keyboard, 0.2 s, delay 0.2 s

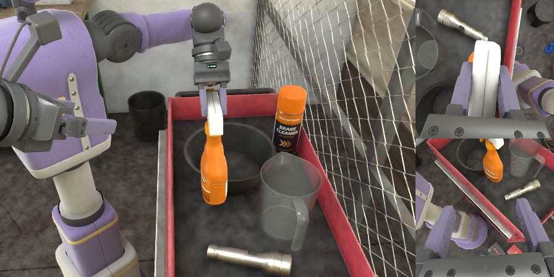R -159 275 401, 47 53 70, 83 0 -56, 68. L 12 409 617, 7 80 -60, -99 1 -11, 26. Camera 1699, 0 61 79, 100 0 0

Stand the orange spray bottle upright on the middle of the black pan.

L> d11 w42 q6 x26
